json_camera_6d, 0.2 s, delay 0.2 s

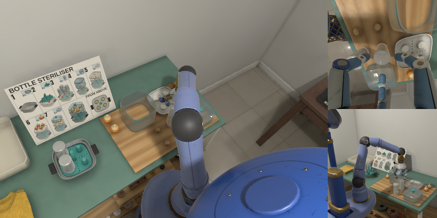R 55 -1 1168, -15 55 82, 10 -82 56, 64, tips 0 -40 146, 34 20 147, -34 20 146. Base. Camera 1111, 14 -55 -82
{"arm": {"position": [0.055, -0.001, 1.168], "rotation": [-0.984, -0.164, -0.069, 0.097, -0.821, 0.563], "gripper": 0.064, "thumb": [0.000, -0.040, 0.146], "index": [0.034, 0.020, 0.147], "middle": [-0.034, 0.020, 0.146]}, "base": [0.000, 0.000, 0.000]}

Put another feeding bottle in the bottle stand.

{"arm": {"position": [0.052, 0.012, 1.186], "rotation": [-0.984, -0.163, -0.068, 0.097, -0.821, 0.562], "gripper": 0.064, "thumb": [0.000, -0.040, 0.146], "index": [0.035, 0.020, 0.147], "middle": [-0.035, 0.020, 0.146]}, "base": [0.000, 0.000, 0.000]}
